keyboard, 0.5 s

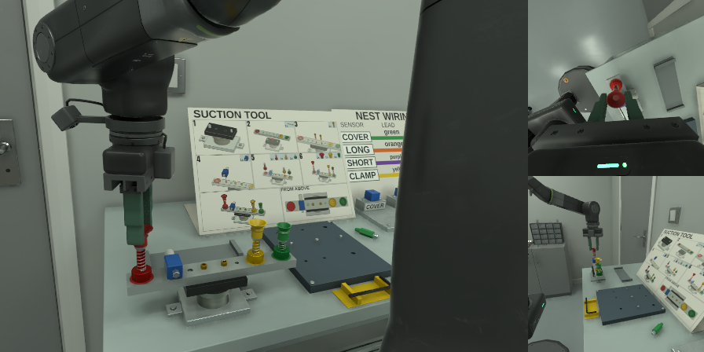R -153 219 436, 0 100 0, -6 0 100, 32. Base. Camera 364, 2 29 96, 100 -7 0

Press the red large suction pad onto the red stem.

> z15
